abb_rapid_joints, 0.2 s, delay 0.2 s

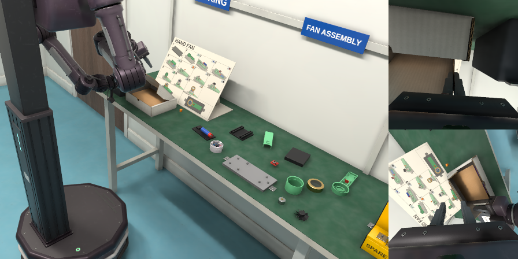R joints 7 22 -74 116 76 -65 -65, 393 -38 227, 64 4 -77, -70 45 -55, 34. L joints 0 14 -71 64 67 -1 40, 442 97 99, 98 2 -18, -3 100 -2, 2. Torso joints 891. Base. Camera -482 -1191 829, 62 58 -53, 72 -69 9
T_ROB_R: MoveAbsJ [7.3,22.1,-73.6,115.7,75.7,-64.8,-64.9], vmax, fine, tool0;
T_ROB_R: g_MoveTo 34.2;
T_ROB_L: MoveAbsJ [0.5,14.5,-70.9,63.9,67.0,-0.9,40.2], vmax, fine, tool0;
T_ROB_L: g_MoveTo 2.1;
Set_torso [890.8];
Set_base [0.0,0.0,0.0];

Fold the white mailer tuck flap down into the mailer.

T_ROB_R: MoveAbsJ [12.1,19.8,-68.6,111.4,63.5,-76.4,-71.8], vmax, fine, tool0;
T_ROB_L: MoveAbsJ [0.4,14.3,-70.9,63.6,67.2,-0.5,40.5], vmax, fine, tool0;
T_ROB_L: g_MoveTo 0.0;
Set_base [0.0,-0.1,0.0];
